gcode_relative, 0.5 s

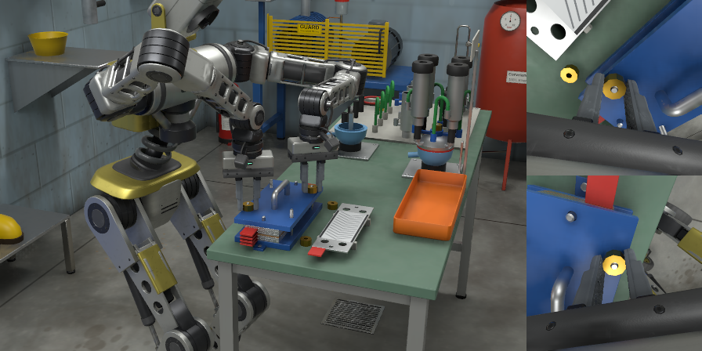R 312 -68 60, 0 0 -100, -74 -68 0, 25. L 369 106 61, 0 0 -100, -63 -77 0, 25. Base. Camera 1244 -1232 708, -57 74 -36, 80 61 0

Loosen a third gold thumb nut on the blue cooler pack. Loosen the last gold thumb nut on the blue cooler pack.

T1 G91 G1 X-0.1 Y-0.2 Z-0.2 A0.1 B0.5 C64.2 S0.0
T2 G91 G1 X0.0 Y0.0 Z0.0 A0.0 B0.0 C64.2 S0.0
